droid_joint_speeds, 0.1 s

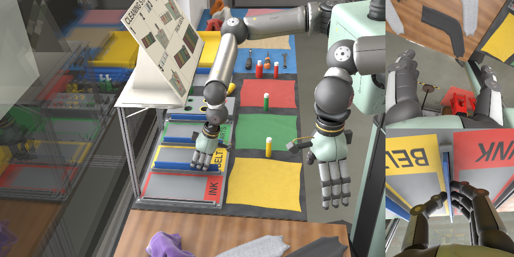R joints 86 18 -110 85 -67 -21 85, 603 -96 50, 30 -9 -95, 30 95 1, 4, tips 0 -13 145, 23 9 147, 0 9 147, -23 9 147. L joints 2 131 8 124 -72 38 -138, 380 412 375, 0 0 -100, 0 -100 0, 126, tips 0 76 145, 23 -74 147, 0 -74 147, -23 -74 147. Torso joints 775. Base. Camera 765 1136 1097, -10 -81 -58, -98 17 -7

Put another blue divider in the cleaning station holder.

[0.08, 0.06, 0.08, 0.29, -0.19, -0.03, 0.22, 0.92, 0.000, -0.041, -0.002, 0.000, 0.041, -0.009, 0.000, 0.033, -0.009, 0.000, 0.023, -0.010, 0.00, 0.00, 0.00, 0.00, 0.00, 0.00, 0.00, 0.00, 0.000, 0.000, 0.000, 0.000, 0.000, 0.000, 0.000, 0.000, 0.000, 0.000, 0.000, 0.000, 0.000, 0.000, 0.000, 0.00]
